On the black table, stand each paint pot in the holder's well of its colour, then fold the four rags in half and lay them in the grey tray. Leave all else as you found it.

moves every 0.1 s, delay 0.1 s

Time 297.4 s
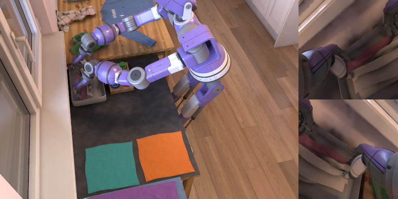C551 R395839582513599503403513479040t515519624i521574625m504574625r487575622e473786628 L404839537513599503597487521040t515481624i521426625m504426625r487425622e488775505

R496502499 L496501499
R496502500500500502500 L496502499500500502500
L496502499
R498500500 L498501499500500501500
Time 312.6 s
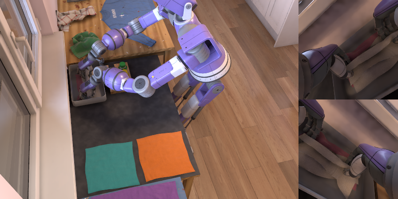C551 R401846577496600499404496473020t515529624i521562626m504565625r487564622e482794634 L410846537502600500599498514026t515475624i521433625m504435625r487433621e494783497

Rt500504500i500494500m500495500r500495500 Lt500495500i500504500m500505500r500504500
Rt500505500i500493500m500494500r500494500 Lt500495500i500505500m500505500r500504500
Rt500505500i500493499m500494500r500494500 Lt500494500i500505500m500506500r500504500
Rt500506500i500492498m500495500r500494500 Lt500494500i500505500m500506500r500504500
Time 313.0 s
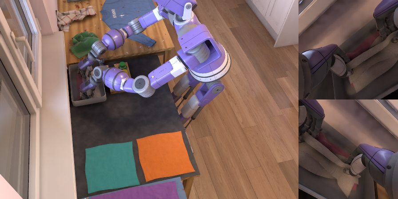C551 R401846577496600499404496473009t515533625i521556626m504559625r487558622e482794634 L410846537502600500599498514016t515470625i521438625m504440626r487437621e494782497

Rt500506499i500494498m500494499r500494500 Lt500494500i500505500m500506499r500504500
Rt500507500m500494500r500494500 Lt500494500i500505500m500507499r500504500
Rt500503499m500495500r500495499 L500501500t500493499i500506500m500507499r500504500
Rm500494500 Li500506500m500507499r500505500
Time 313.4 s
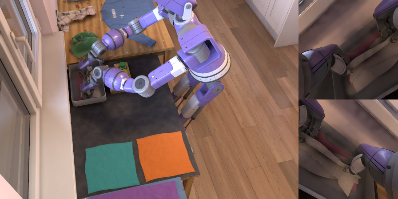C551 R401846577496600499404496473001t515535626i522551626m504552626r487550622e482794634 L410846537502600500599498514007t515466625i521444626m504445626r487443621e494782497

Rt501521493i498489496m501494497 Lt499496499i500508499m500503499r500505500
Rt504538483i497481491m501491494 Lt499493498i500505498m500504497r500506500
Rt506548473i497474486m502489492 Lt501476492i499512495m501509495r500506500
Rt506547472 Lt504461482i497520490m501514493
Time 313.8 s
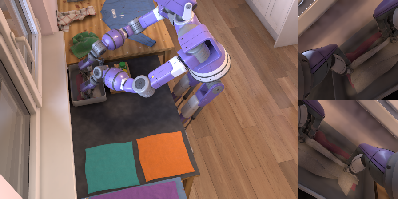C551 R401846577496600499404496473000t516537625i522551626m503549625r487548621e482794634 L410846537502600500599498514004t516466626i522448626m503446627r487450622e494782497

Rt506547472i496472485m503488493 Lt506452472i497526486m502517491
Rt506547472
Rm503487493
Rt506547472 Li497527486
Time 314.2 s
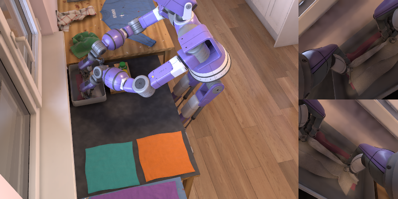C551 R401846577496600499404496473000t516537625i521551626m504549625r487548621e482794634 L409846537502600500599498514000t516462625i521448626m502450626r487453621e494782497

Lt506455473i497528485m503515492
Rm501486492
hold
Lt505454473
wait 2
Lm502516491
Li496529485
hold
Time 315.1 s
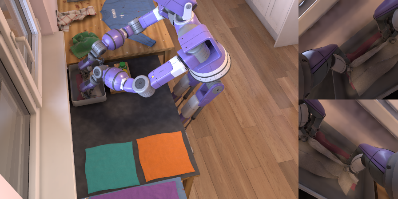C551 R401846577496600499404496473000t516538625i521551626m505549626r487548621e482794634 L409846537502600500599498514000t517461625i522448626m503450626r487453621e494782497

hold
hold
Lt505453472
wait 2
R500499500 L501503499
R500498500 L501501499
R500495500500500499500 L501498499
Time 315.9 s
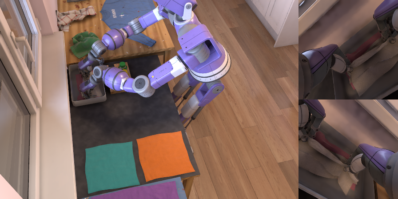C551 R401846577496600499404496473000t516538625i521551626m505549626r487548621e482794634 L410845537502600500599498514000t517461625i522448626m503450626r487453621e494782497

R499492500 L501495499500500500500
R499488500500499498500t506547472 L501492499
R500486500 L501488500500500501500
R501485501 L502485500
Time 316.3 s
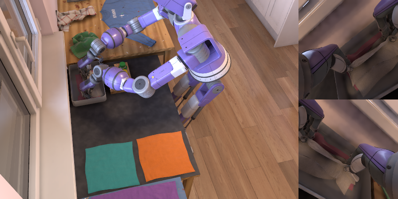C551 R401841577498600499404498472000t516538625i521552626m505550626r487547621e481793635 L410842537501600500599499514000t517461625i522448626m503452625r487453621e494781495

R503486501500500499500 L503485501500500501500
R504485501 L503485501499500502500
R504485501500500500500 L504485501
R504486501500500501500 L504486501500500501500
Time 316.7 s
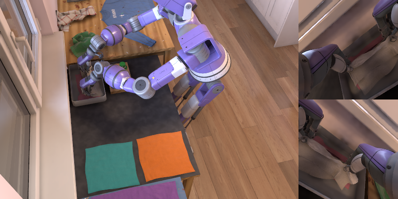C551 R402835577499600499404499472000t516538625i521552626m505550626r487547621e481791637 L411836537499600500599501514000t517461625i522448626m503452625r487453621e494780492

R504486501500500502500 L504486501500500501500
R504488501 L504488500
R503491501 L503490500500500501500
R502494500 L502494501i496529484
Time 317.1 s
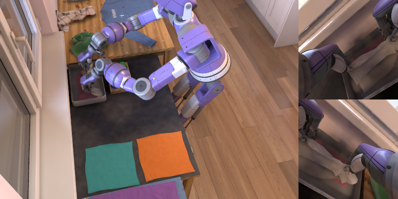C551 R404831577497600499404497472000t516538625i521552626m505550626r487547621e481791639 L413831537498600499599502514000t517461625i522448626m503452625r487453621e494779490

R501496500 L501497501
hold
hold
L500500499
